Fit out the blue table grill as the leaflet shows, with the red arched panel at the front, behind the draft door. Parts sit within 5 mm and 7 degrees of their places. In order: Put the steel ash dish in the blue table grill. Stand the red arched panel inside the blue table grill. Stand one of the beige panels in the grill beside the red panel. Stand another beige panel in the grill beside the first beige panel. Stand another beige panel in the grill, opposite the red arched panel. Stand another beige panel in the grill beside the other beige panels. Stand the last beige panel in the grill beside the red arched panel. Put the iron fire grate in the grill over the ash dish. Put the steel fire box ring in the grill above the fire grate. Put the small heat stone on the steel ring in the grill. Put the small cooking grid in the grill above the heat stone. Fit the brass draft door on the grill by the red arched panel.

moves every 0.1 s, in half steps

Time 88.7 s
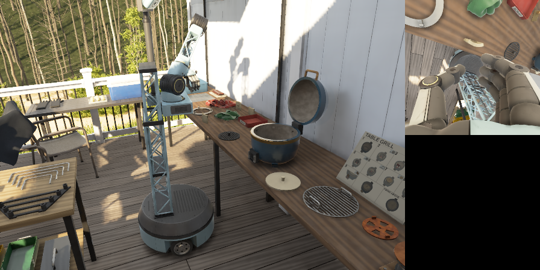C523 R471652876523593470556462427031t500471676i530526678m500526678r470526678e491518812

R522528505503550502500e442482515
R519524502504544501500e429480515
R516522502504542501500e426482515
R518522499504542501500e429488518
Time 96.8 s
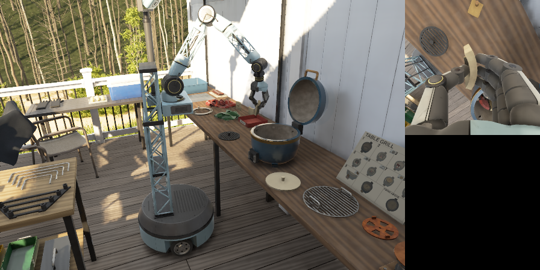C523 R591649734506598519594501467012t500482676i530514677m500517678r470514677e507506756

R568484393495454478500t500508497i500497499m500493498r500497499e535518443
R567484390493454477500e530518440
R564486387492454475500
R563488389489454476500
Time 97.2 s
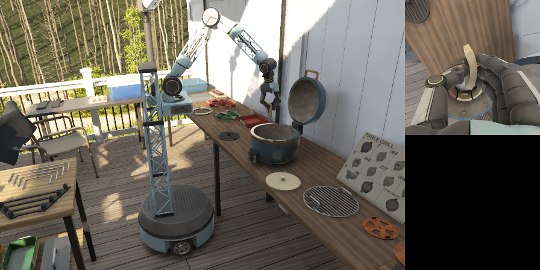C523 R606646710516597518599484501011t500482676i530513677m500517678r470513677e515510743

R561492388486454473500
R559504388482456471500
R553516389479460468500
R539542413481480472500e516522441
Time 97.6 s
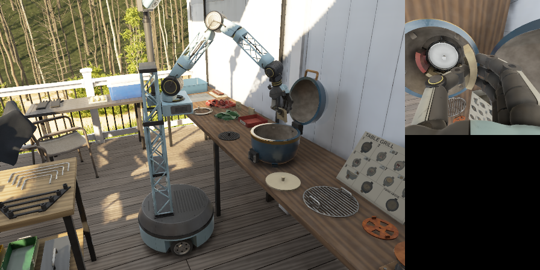C523 R619647686530594514588467535011t500482676i530513677m500517678r470513677e519515727

R520568449492506478500e519524457
R505586484500516487500
R500588497
R498572503
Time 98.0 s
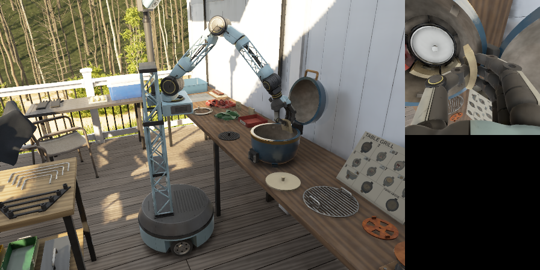C523 R622663678540591509586460532011t500482676i530513677m500517678r470513677e524521718

R498550506
R498524503
R497508500
hold
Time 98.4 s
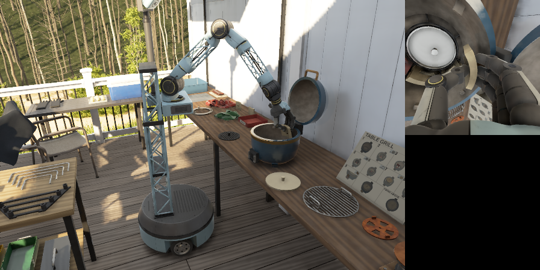C523 R622670678540591509586459532011t500482676i530513677m500517678r470513677e527524715

hold
hold
hold
R501520506498500503500
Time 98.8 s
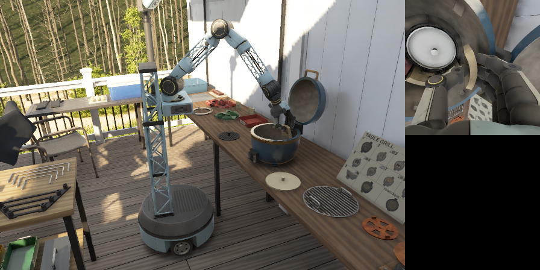C523 R622670679540591509586460532011t500482676i530513677m500517678r470513677e527524715

R503540510496500505500
R501554508497500500500
R496554502499500494500
R492550497503498492500e501524444
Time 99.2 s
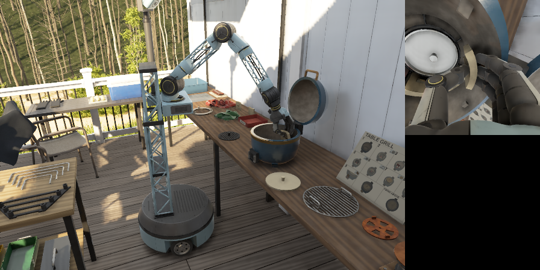C523 R622681680540592507586460533011t500482676i530513677m500517678r470513677e530529712

R494546498503498492500
R499540502503500492500
R500532500
R502526501
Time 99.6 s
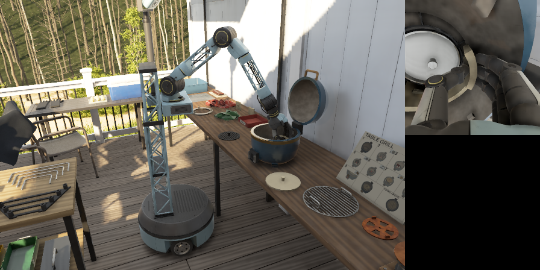C523 R622690680544589510584456532011t500482676i530513677m500516678r470513677e530534700

R503522502
R502520501
R500516500500500503500
R498514499501500506500t500507497i500499499r500498499
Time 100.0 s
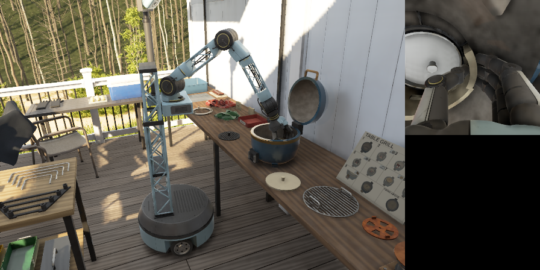C523 R622695680543590510584457532011t500482676i530513677m500516679r470513677e531538698

R497508498501500506500t500506498i500499500m500495498
Rt500502500m500498500r500499500
Rt500499500i500500501m500501500r500501500
Ri500501500
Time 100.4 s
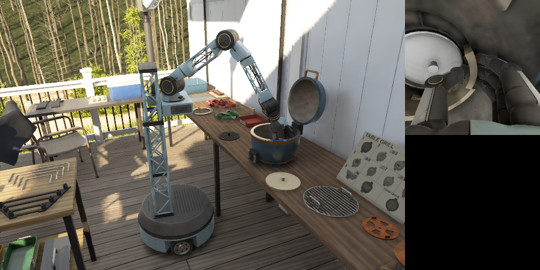C523 R622695679541591510585458532013t500481676i530514677m500517679r470514677e533538700

Rt500499500r500501500
Rt500499500i500501500m500501500r500501500
R500500500t500497500i500503500m500503500r500503500
Rt500495500i500504500m500505500r500504500
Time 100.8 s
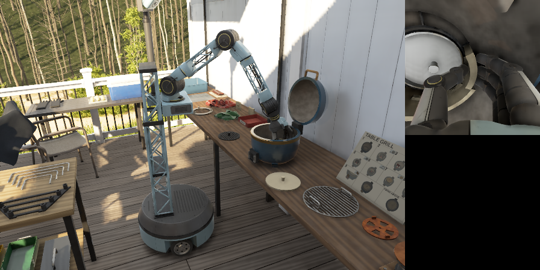C523 R622695679541591510585458532017t500479676i530516677m500519679r470516677e533538701

Rt500497500m500505500
Rm500505500
Rm500505500r500501500
hold
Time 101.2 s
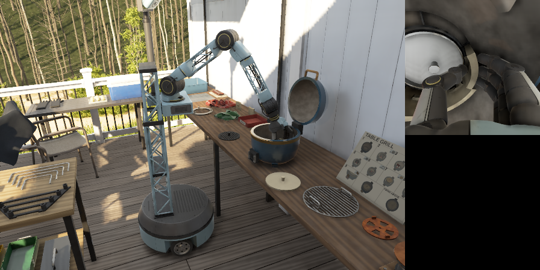C523 R621696679541590510585458532022t500476676i530518677m500521678r470519677e533538700

Rm500505500
R503500502502500497500
R506500502506498492500e484506462
R507500501510496487500e480510448
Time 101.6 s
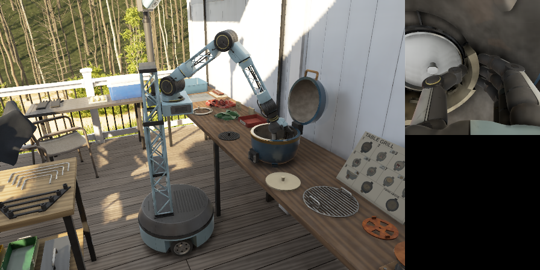C523 R622696679545588513583453531023t500476676i530518677m500522678r470519677e531539695

R508500499511496486500
R508500499512498484500e464518423
R507498498512498482500
R507496501511498480500e453530411
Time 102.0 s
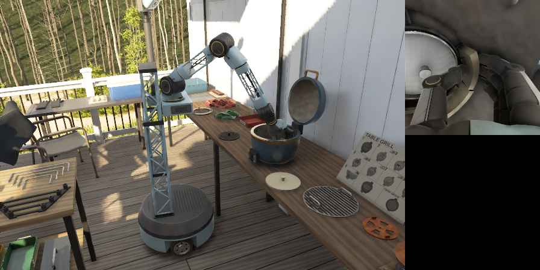C523 R624696679556580521575441528024t500476676i530518677m500523678r470519677e523543678

R507490501509498482500e454526423
R500480500503500492500m500503501e467504461
R494472498502500501500t500502499e487478507
R494478501499500504500
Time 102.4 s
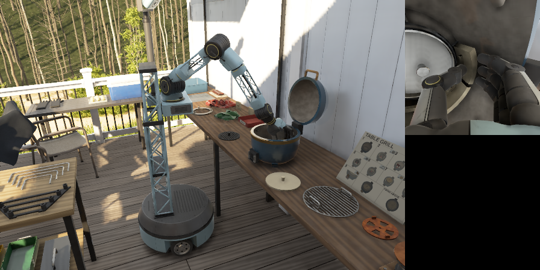C523 R623691679559577523572437527023t500476676i530519677m500522678r470519677e516544669

hold
hold
hold
R492480497497500508500t500499500i500502500m500506501r500502500e510470539
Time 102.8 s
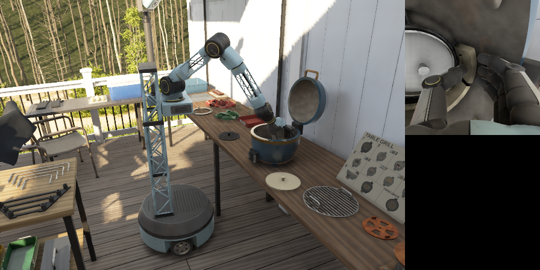C523 R623691679558578523573438527023t500476676i530519677m500522678r470519677e517543671

R485460493495500516500t500501500m500505501r500501500e519444579
R482438493491500521500t500497500i500505501m500507501r500505501e517430603
R481424492490500523500t500495500i500506501m500504500r500506501e511428608
R479414494489496520500m500501499e497430600
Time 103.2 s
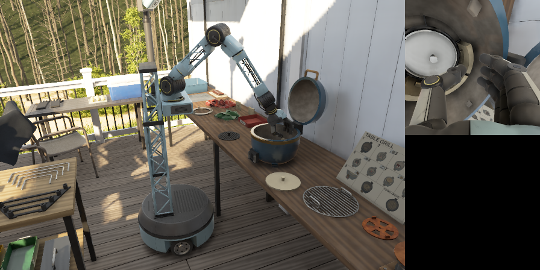C523 R619677677547586519581450531032t500473676i530524678m500529679r470524678e519530689

R478410511484478513500i500504500m500498499e481436582
R477412535479462504500r500502500e468438566
R476420568475456496500e454434561
R478430595473454489500e447436557
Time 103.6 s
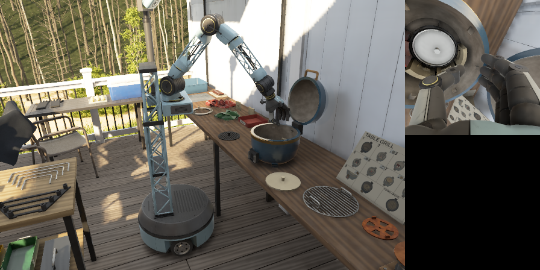C523 R614662685542589517571456555032t500471676i530526678m500527678r470526678e512516703

R480440612473456486500
R482446616474462484500
R485452618476464486500
R486458620477464487500
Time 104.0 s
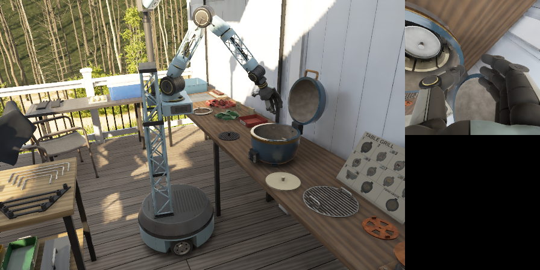C523 R610649713548587512543464583032t500471676i530527678m500527678r470526678e500505714

R490466622479464488500
R492470622480464487500
R494474623483464486500
R493478625484466488500
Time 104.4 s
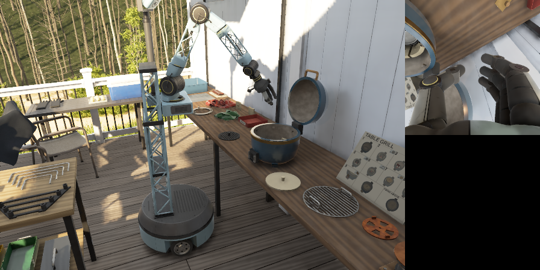C523 R608643739553584513516475596032t500471676i530527678m500527678r470527678e494500723

R496482624485466490500
R496486627485464490500
R497488626486464492500
R498492624488464493500
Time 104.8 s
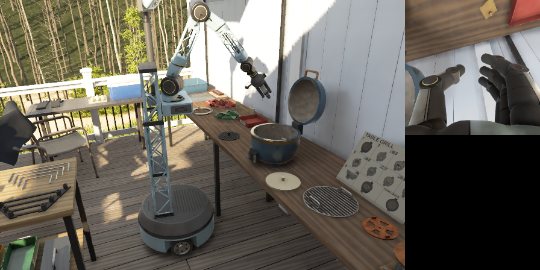C523 R608640766555582518489486598032t500471676i530527678m500527678r470527678e494498734

R500496625488462493500
R499502627488462496500
R498504624488462496500
R500506625487462497500
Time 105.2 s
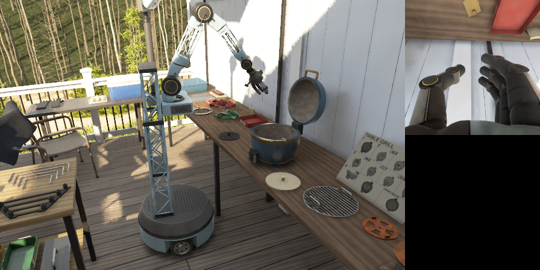C523 R607640793552582525461496592032t500471676i530527678m500527678r470527678e497499745

R500510625487460500500e524516563
R499514627487458500500e529520564
R498518624486460502500e531524563
R500522622486460504500e536530564
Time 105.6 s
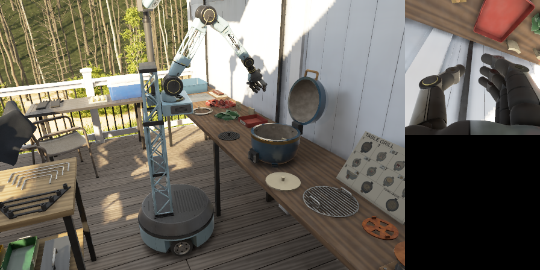C523 R607643821542585531435505576032t500471676i530527678m500527678r470527678e503503759

R500526622485458506500e540536565
R498530621484456508500
R496534620483454509500
R496540620480454512500
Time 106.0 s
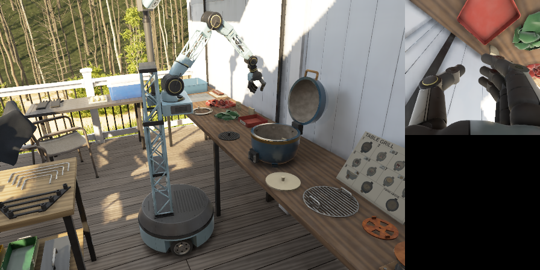C523 R606650847526592530413508549032t500471676i530527678m500527678r470527678e513513774

R498548618479452514500
R496552614479452514500e555584582
R494552600479454514500
R491552588479458514500
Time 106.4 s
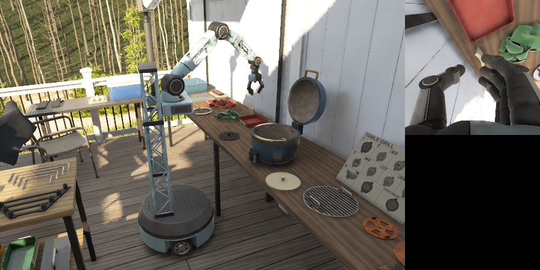C523 R604661870506598520401503515032t500471676i530527678m500527678r470527678e524530791

R493552576480462515500
R493552563483464515500
R494552556483466515500
R492554552484466513500
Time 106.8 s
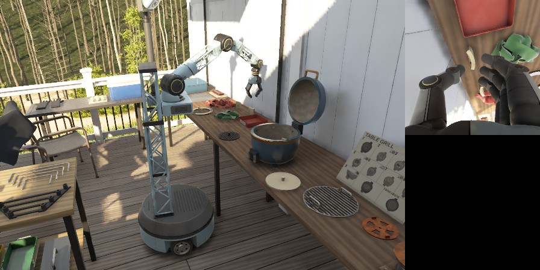C523 R602673883491599506401491488032t500471676i530527678m500527678r470527678e533552805

R494558543484466513500
R495562535487466513500
R495552522490472510500
R496538512493482505500
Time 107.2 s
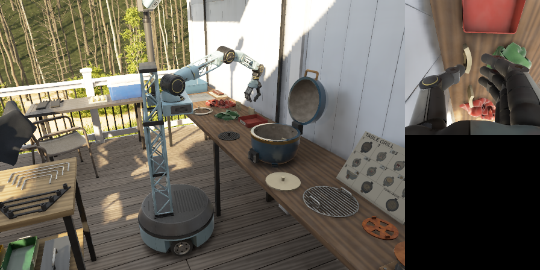C523 R601684890482598494407481467032t500471676i530527678m500527678r470527678e537575816

R498518503499492502500
hold
hold
hold
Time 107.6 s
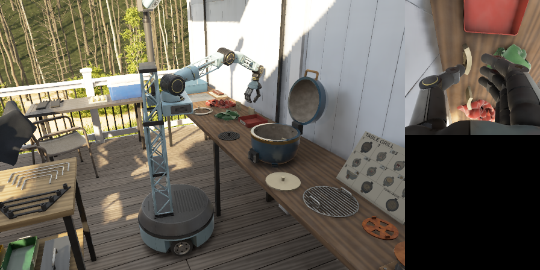C523 R601686890482598493408481465032t500471676i530527678m500527678r470527678e538578817

R499504502
R498522503
R494544508
R490560510
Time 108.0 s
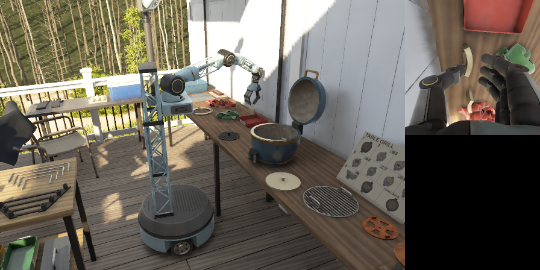C523 R600691891482598493408481465032t500471676i530527678m500527678r470527678e538581818

R490564510t500502500i500498500m500498500r500498500
R494554508t500503499
R496542505t500506498i500497499m500497499r500496499
R499532502t500501500i500499500m500499500r500499500
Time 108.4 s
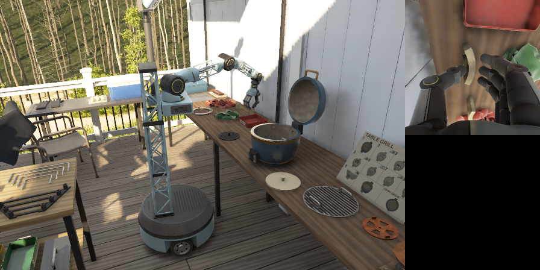C523 R599703892482598493408481466026t500475675i530525678m500524678r470524678e538589820

R498526499
R500514500
hold
hold
Rt500501500i500498500m500498500r500498500
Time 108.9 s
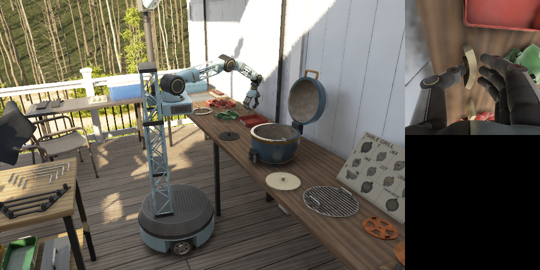C523 R599706892482598493408481465028t500474676i530525678m500525678r470524678e538591820

Rt500505500i500495500m500495500r500495500
Rm500495500r500495500
Rt500505500i500495500m500495500r500495500
Rt500505500i500495500m500495500r500495500
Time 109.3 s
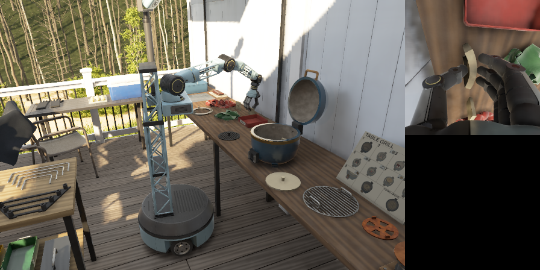C523 R599706892482598493408481465019t500478676i530520678m500520678r470519678e538591820

Rt500505500i500495500m500495500r500495500
Rt500502499i500499499m500499499r500499499
Rt500510496i500496498m500495498r500496498
R498498499t500517492i500493497m500491496r500493497
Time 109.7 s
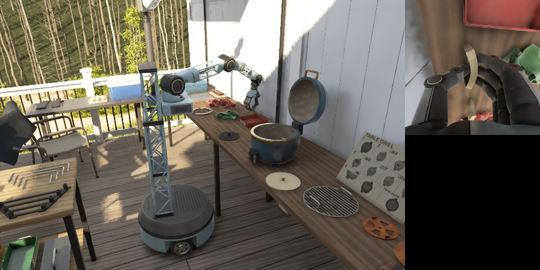C523 R599706892482598493408481465013t500481675i530516677m500518678r470515677e538591820

R498486499t500517492i500493497m500490496r500492497
R501470498t500517492i500492497m500487495r500492497
R501450498t500517493
R500436500
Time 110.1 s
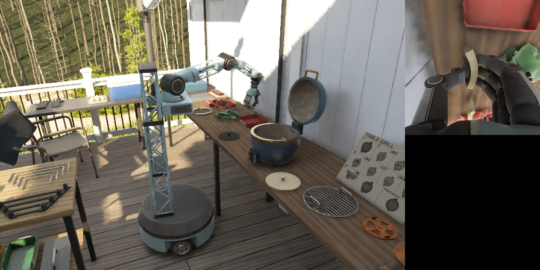C523 R599701892482598493408481465011t500483674i530514676m500517678r470513677e538587820

R500440500i500493498m500488496
R500454500
R500476500
Rt500515493i500494498
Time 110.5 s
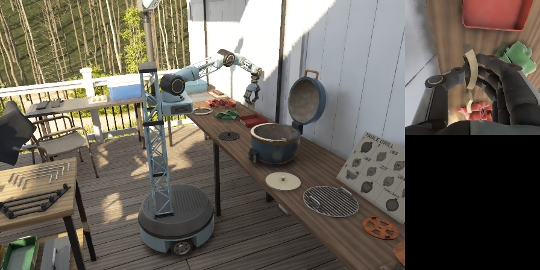C523 R599691892482598493408481465010t500483675i530513677m500517678r470513677e537581818

Rt500515494m500489496r500493498
Rt500514494r500494498
R500494497500502500500
R499478482500516500500i500495498e499468492
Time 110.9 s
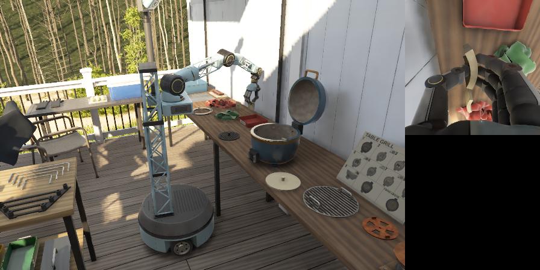C523 R599691892482598493408481466011t500483675i530513677m500517678r470513677e537581818

R498460460500532503500t500513494m500490496e500438472
R500448426502540504500t500513495m500490497r500495498
R501450396501542506500
R502454379501542506500
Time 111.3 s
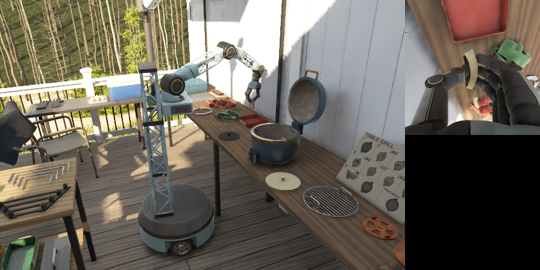C523 R599682878479598499403479492011t500483675i530513677m500517678r470513677e538563808

R503458374501540506500
R504460370502538504500
R506464367502536504500t500512495i500496498m500491497e491422418
R508466368499534504500t500511495
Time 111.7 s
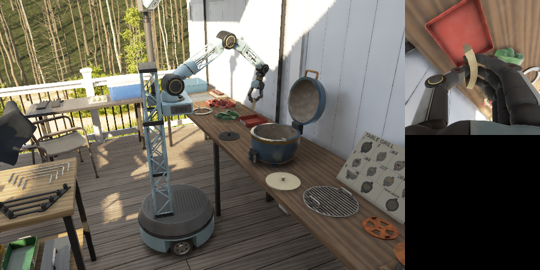C523 R599674851477597507405476520011t500483675i530513677m500517678r470513677e537544789

R507468373499532504500
R508470371502530504500i500496499
R508470368502530504500
R508470368500530503500t500512495i500495498e484456431
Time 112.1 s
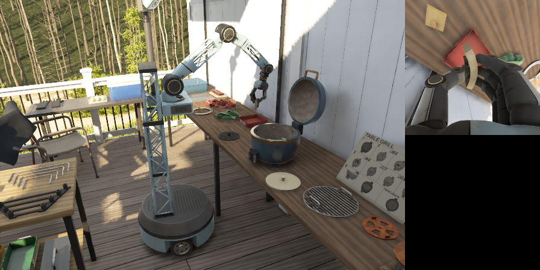C523 R601668823477596514413474541011t500483675i530514677m500517678r470513677e535532771

R508470371500530503500e480460435
R508472371502530504500e481464434
R508472368502530504500
R509474369500530503500
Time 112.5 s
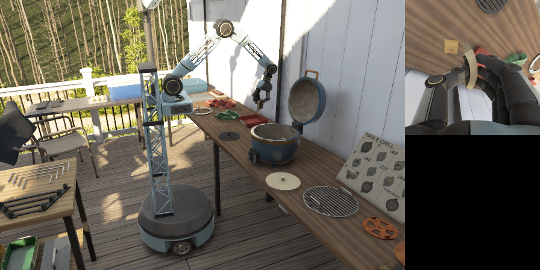C523 R603662795479596520425471559011t500483675i530513677m500517678r470513677e530524757

R508474371502530501500
R508474371502530501500
R509474369503530502500e481482444
R507476370503530502500
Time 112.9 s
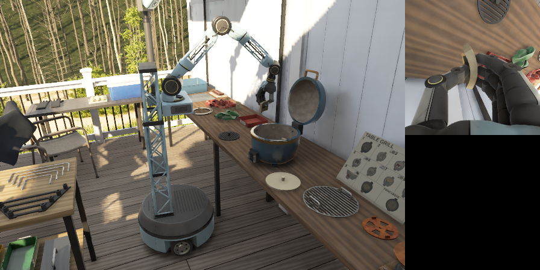C523 R605657771483595525438470573011t500483675i530513677m500517678r470513677e526519743

R507476370502530501500
R508476368502532501500
R507478370502532501500
R505480371502534501500e487496452
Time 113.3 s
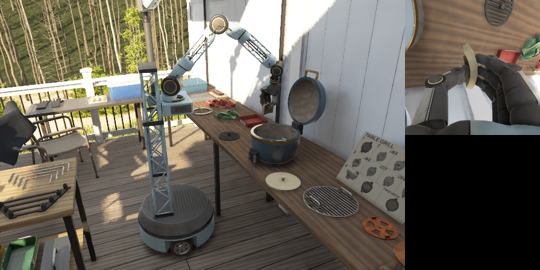C523 R607652739490594531460467586011t500483675i530513677m500517678r470513677e523517730

R504480370502534501500e489498453
R502482369503536500500e489500450
R501486368503540500500e488502447
R498494371504546498500e490506448
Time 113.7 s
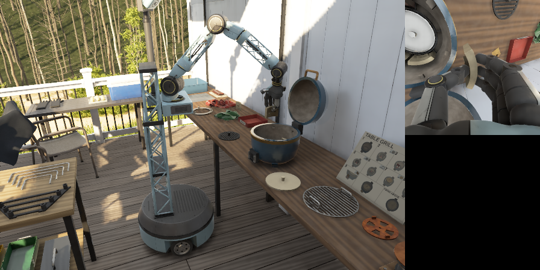C523 R608648711499594535485465593011t500483675i530513677m500517678r470513677e520517719

R497504375504550498500e491508450
R495532409504544498500e501514460
R496562451503534500500
R497582485501520498500
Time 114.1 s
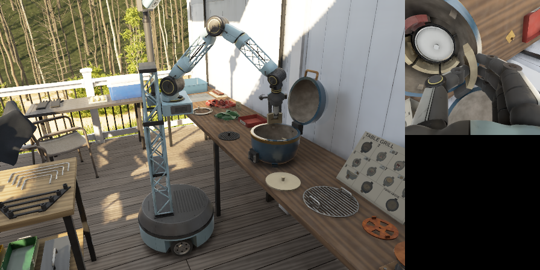C523 R607655691511592537515462591011t500482675i530513677m500517678r470513677e521520710

R500582497
R497564500
R499540502
R499518502
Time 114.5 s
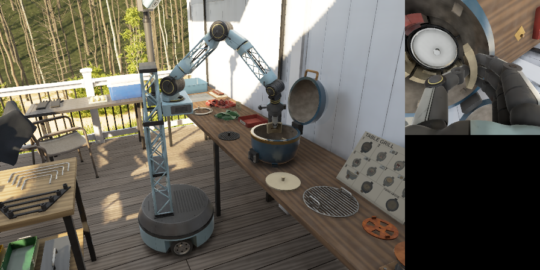C523 R607669691513592537517462591011t500482675i530513677m500517678r470513677e525526706

hold
hold
hold
hold
hold
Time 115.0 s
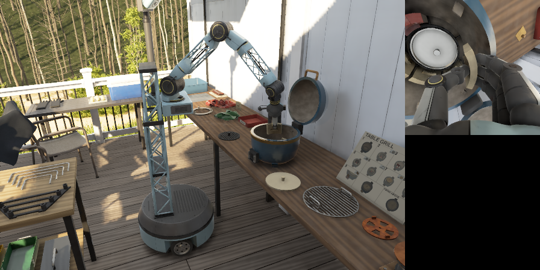C523 R607670691513592536517462591011t500483675i530513677m500517678r470513677e525527706

R499520504
R498542506
R499554502503500500500e523530487
R500554497506500499500
